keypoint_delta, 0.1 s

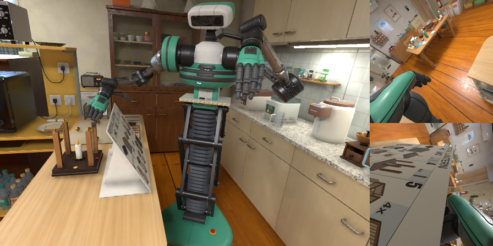R -417 342 942, -42 90 -12, 23 -2 -97, 6, tips 16 31 124, 16 59 125, 7 45 62, -10 43 56, -22 42 51. L 173 99 624, 0 100 0, 23 0 97, 96, tips 15 12 123, 21 -106 124, 4 -106 125, -13 -107 122, -28 -104 102. Base. Camera 1367, 2 32 95, 100 -6 0

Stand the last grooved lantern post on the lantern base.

R500500500498501504500501495t500497500i500503500r499501500l500500500 L500500500 B500500500
